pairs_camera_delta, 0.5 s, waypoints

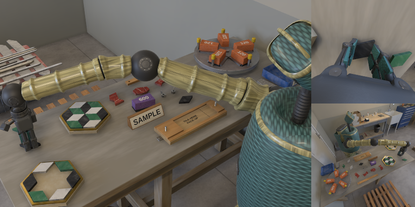R -504 152 1446, 1 79 61, -55 -51 66, 42. Base. Camera 1039, 0 -79 -62

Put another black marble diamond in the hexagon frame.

position x=+0 y=-9 z=-8 rotation rx=+0.0 ry=-0.1 rz=+0.1 grip=-5 | base forward=+0 left=+0 turn_left=+0.0
